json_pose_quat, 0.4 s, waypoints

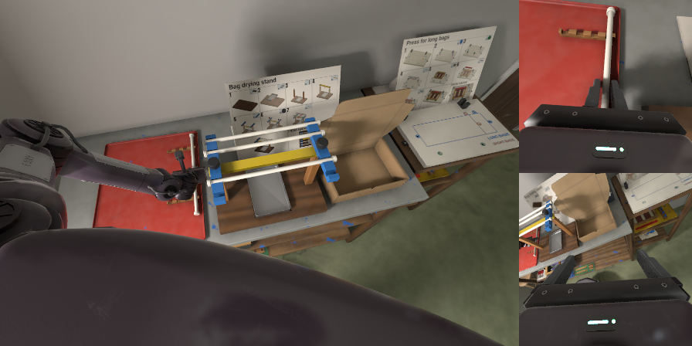R 320 -525 404, 65 42 -64, 33 -91 -26, 110. L 481 400 22, 62 34 -71, 47 -88 -1, 18. Base. Head 17 60. Camera 117 19 806, 47 15 -87, 30 -96 0
{"right": {"position": [0.320, -0.525, 0.404], "rotation": [0.189, -0.899, -0.104, -0.380], "gripper": 0.110}, "left": {"position": [0.481, 0.400, 0.022], "rotation": [0.096, -0.897, -0.225, -0.369], "gripper": 0.018}, "base": [0.000, 0.000, 0.000], "head": [0.301, 1.050]}

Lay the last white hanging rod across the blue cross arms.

{"right": {"position": [0.320, -0.524, 0.404], "rotation": [0.188, -0.899, -0.104, -0.381]}, "left": {"rotation": [0.090, -0.897, -0.225, -0.369], "gripper": 0.000}, "head": [0.300, 1.050]}
